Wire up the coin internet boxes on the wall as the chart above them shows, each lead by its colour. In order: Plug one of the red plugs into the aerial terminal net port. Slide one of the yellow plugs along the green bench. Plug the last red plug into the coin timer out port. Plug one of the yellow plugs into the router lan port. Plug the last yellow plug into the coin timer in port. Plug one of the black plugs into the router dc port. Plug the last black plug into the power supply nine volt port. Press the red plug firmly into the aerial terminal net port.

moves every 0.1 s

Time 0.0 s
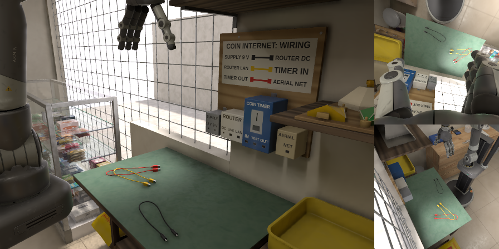C516 R473497462500600500418500557152t500408676i530590678m500590678r470590678e410466397

hold
Ri500503499r500503499
Ri500513494r500513494
Ri500520490r500520490
Ri500528483r500528483
Ri500522485r500522485
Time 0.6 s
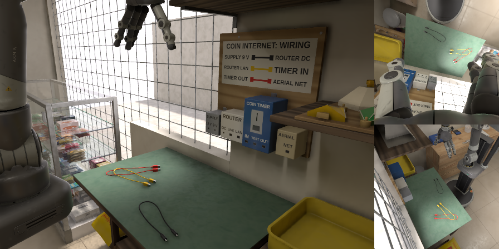C516 R473497462500600500418500557152t500407676i530615665m500590678r470615665e410466397

Ri500512491r500512491
Ri500506495r500506495
Ri500503497r500503497
Rt500501500m500499500
R500504503499500499500t500509500m500491500
R499510508498501498500t500512500m500488500
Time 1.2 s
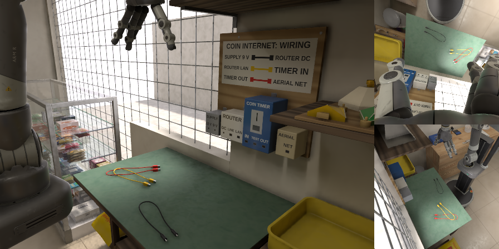C516 R474498462501600500418501557152t500410676i530621660m500587679r470621660e410466397

R497519516497503496500t500511499m500489499
R496528523495504493500t500509499m500490499
R495536529493505490500t500508500m500489500
R494541534493506487500t500507500m500488500
R495543536495507486500t500507500m500488500e478502526
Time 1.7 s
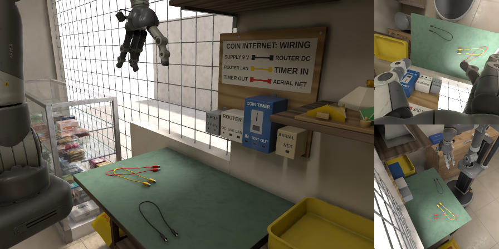C516 R471515475515598488425519563120t500425676i530621660m500568678r470621660e399466409

R496543535497507485500t500507500m500488500e479504526
R496542534500507485500t500507500m500488500e480505522
R494543535504507486500t500508500m500488500e481505518
R494543534508506488500t500509500m500488498e483504514
R495543533511505489500t500509499m500488492e485504509
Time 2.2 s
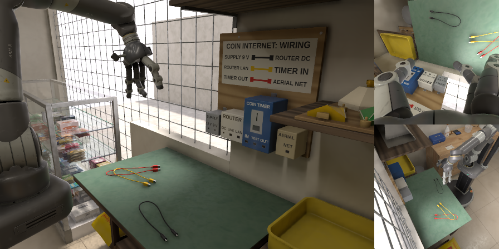C516 R469539494536592485442535574091t500435676i530621660m500550678r470621660e387469424

R495543532514505491500t500510499m500488487e488503506
R494543532517504493500t500510500m500488485e490502503
R495543532519503495500t500510500m500489489e492502503
R495543532520502497500t500510497m500489495e493503506
R495543532519502498500t500512491m500490499
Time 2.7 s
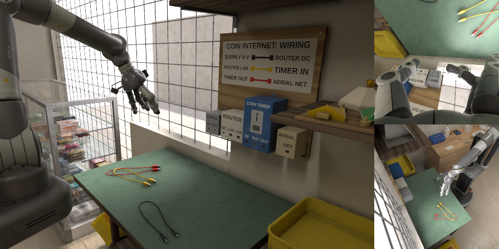C516 R466564512547588507453518587058t500449675i530621660m500530660r470621660e380472430

R496543532517503499500t500512486m500495500
R496542533514505501500t500512485m500496500
R496542533510507502500t500511490
R496544533507508502500t500508495
R496544534506508502500t500506499
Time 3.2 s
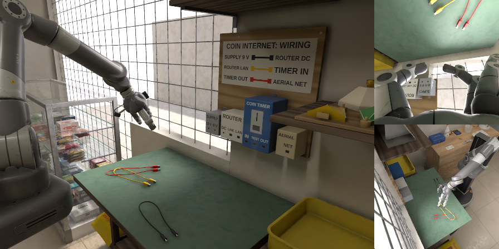C516 R464585529548586520463499593034t500466658i530621660m500524660r470621660e375483449

R496543533506507502500t500505500
R495543533506507502500
R495544532505507502500t500504500i500505496r500505496e498535536
R496546531505506502500e499537534
R497547529505505502500i500503497r500503497e501537530
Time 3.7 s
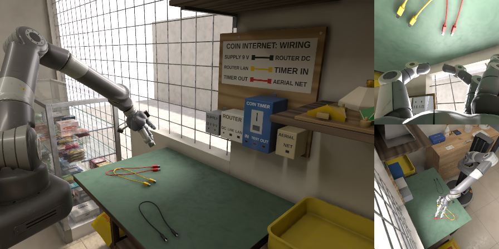C516 R461612548548586520480489597027t500473658i530624658m500523660r470624658e373502470

R497548525504505502500
R497548519503503501500
R498546513
R499537507
R500526503
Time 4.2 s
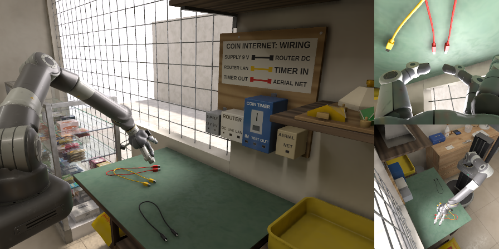C516 R460637558548585520485486598026t500474658i530625657m500523660r470625657e374521483

R500514500
R499505500501500501500
hold
hold
hold
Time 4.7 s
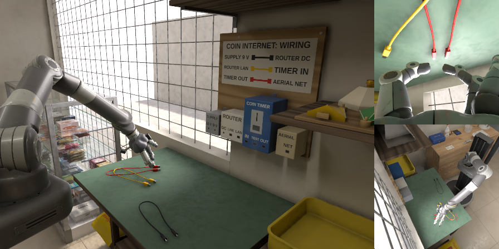C516 R460641558547586521485485598026t500474658i530625657m500523660r470625657e375522484

R500504500
R500508500
R500509501
R499509501501499500500
R499512500
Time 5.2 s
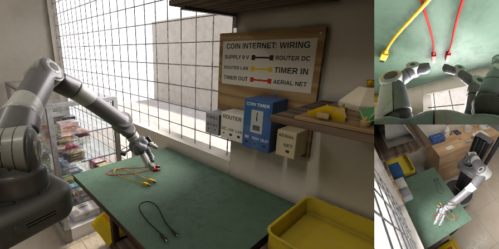C516 R460645558547586521485484598026t500474658i530625657m500523660r470625657e376524485

R500514500
R500514500
R500513500
R500509500
R500505500
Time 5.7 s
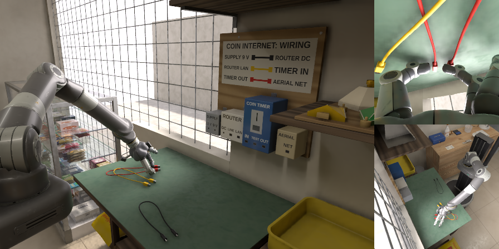C516 R460652558547585522484484597026t500474658i530625657m500523660r470625657e377529487

R500503499
R500503499
Rm500501500
hold
Rm500502501
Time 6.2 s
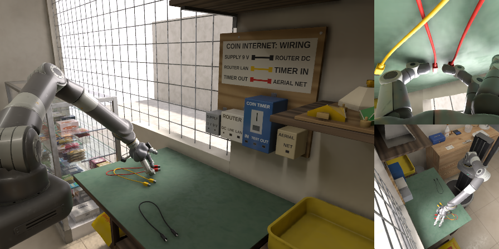C516 R460652558547585522484483597025t500474658i530625657m500522659r470625657e377529487

hold
R501501500t500504500m500497501
Rt500505501m500496501
R502501499t500505500
Rt500504500m500495500
Rt500503500m500495500
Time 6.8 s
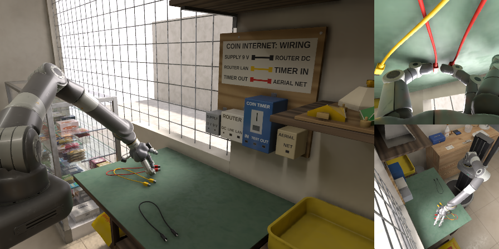C516 R460652558547585522484484597014t500480658i530625657m500517660r470625657e377529487

Rt500503500m500495500
Rt500503500m500495500
Rt500504500m500495500
Rt500502498i500499501m500495497r500499501
Rt500509494i500494505m500485490r500494505
Rt500512492i500493506m500480486r500493506
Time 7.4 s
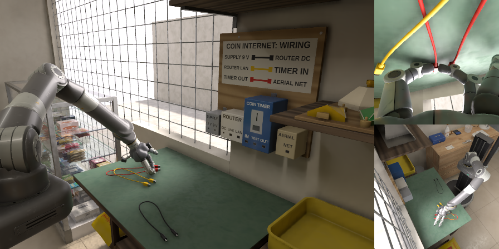C516 R460653558547585522484484597007t500482657i530623658m500513659r470623658e377529487

Rt500508495i500492506m500486492r500492506
R501499500t500508496i500492506m500487494r500492506
R505496497i500492506r500492506
R511492494i500492505r500492505
R518489488500500499500i500492505r500492505
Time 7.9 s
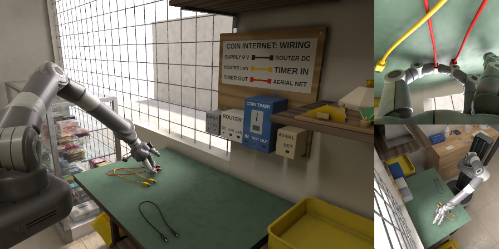C516 R463651557547585522485484597006t500483657i530611667m500512659r470611667e379527487

R523487481501500498500i500492505r500492505
R529487470503500497500i500492505r500492505
R534488462505500495500i500492505r500492505
R535492457506500493500i500492504r500492504
R533495455506500493500
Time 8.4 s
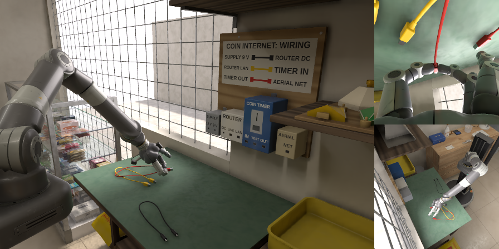C516 R480645540554580528483478596006t500483657i530599675m500512659r470599675e388516482

R531496454507500492500
R532497453507500492500i500498501r500498501e531488493
R531498453506500492500t500509495m500486493e535492494
R532498453506500492500t500508496m500487494
R531498454506500493500t500510495m500485492
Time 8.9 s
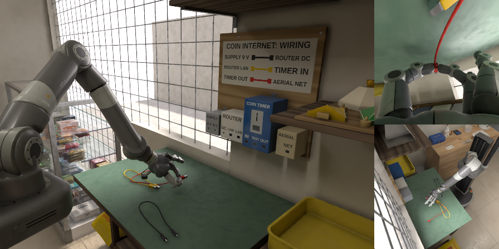C516 R498643514565567537479469593006t500483657i530595676m500512659r470595676e406510479

R531497453505500494500i500498500r500498500
R530493453503500496500t500509495i500499500m500486493r500499500
R529489454
R527483454501500500500t500508495m500488493
R525479453500499500500
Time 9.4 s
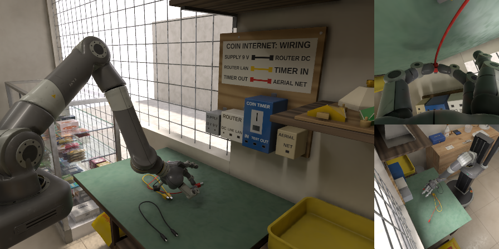C516 R514637488568561540477465591006t500483657i530594676m500512659r470594676e426506471

R522473455497497498500t500509495m500486493
R519469458493495497500t500511494i500501500m500483491r500501500
R515464460489491496500t500513492m500481488
R513461463485490497500t500514491m500478486
R511462469480492501500t500516490m500476484
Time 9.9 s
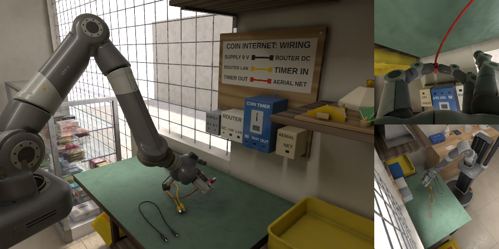C516 R524619465567563539463482591005t500483657i530595676m500512659r470595676e430490454

R508467475476495504500t500518489m500473482
R506475483478499504500e475479479
R506483489481502505500t500519488m500472481e485486483
R506487493482503505500e498486475
R507487494483504504500e508487468
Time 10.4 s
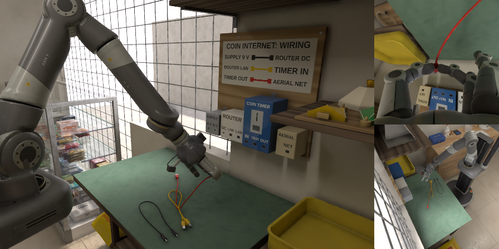C516 R527607455560579513460515591005t500484657i530595676m500512659r470595676e421478439

R506487495485504503500e511491473
R505489496486503504500e509497486
R506489496484503504500e507502500
R508489496480504505500e508508512
R511487495476505505500
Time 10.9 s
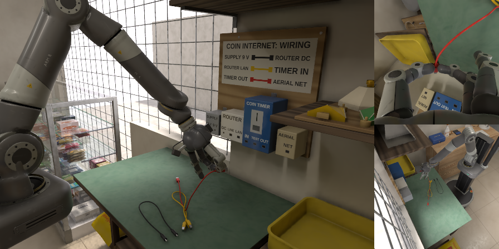C516 R531600451554582484464541584005t500484657i530595676m500512659r470595676e426477434

R513486496473505504500
R516486496472504503500
R520488497472501500500
R524490498473499496500
R526492501474495493500
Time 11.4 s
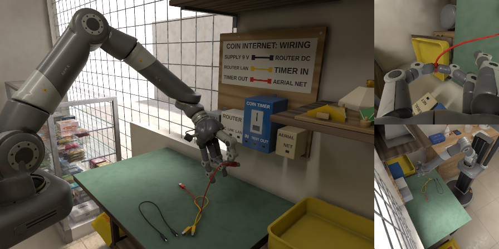C516 R540593447551568446465573559005t500484657i530595676m500512659r470595676e432491453

R526494503475491490500
R526497504478488487500
R526499505481484485500
R526501506484481484500
R526502507488480484500
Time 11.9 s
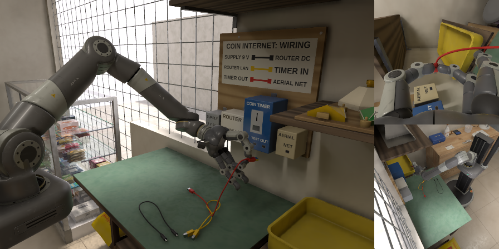C516 R557590448577526441479597515005t500484657i530595676m500512659r470595676e430509472

R527503508491478484500
R530503509492478486500
R534504510495483490500
R537504511497488493500
R532502509499493497500
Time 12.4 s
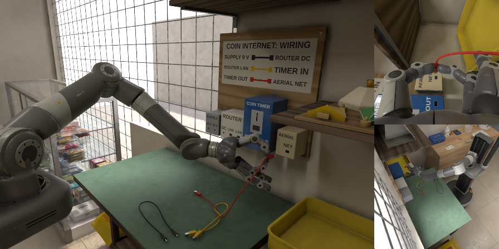C516 R575590454594500467500600499005t500484657i530595676m500512659r470595676e432530482

R521502507
R510500505500498500500
Rt500517489i500499500m500474483r500499500
Rt500514491i500496501m500478487r500496501
Rt500511494i500494502m500483492r500494502
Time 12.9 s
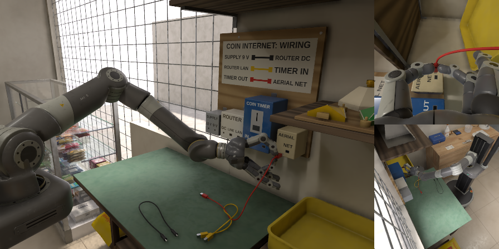C516 R581591456595500470500600499005t500484657i530594677m500512659r470594677e436533481

Rt500509495i500497501m500487494r500497501
Ri500501500r500501500
Ri500503499m500486493r500503499
hold
hold
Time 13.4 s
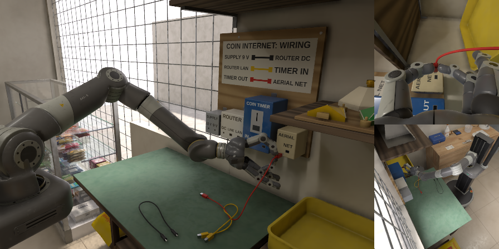C516 R581591456595500470500600499006t500483658i530592677m500512660r470592677e436533481

hold
hold
Ri500502499r500502499
hold
hold
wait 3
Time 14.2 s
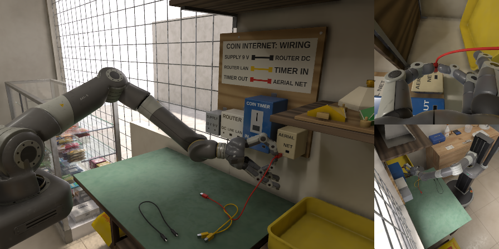C516 R581591456595500470500600499006t500483658i530594676m500512660r470594676e436533481

hold
hold
hold
hold
hold
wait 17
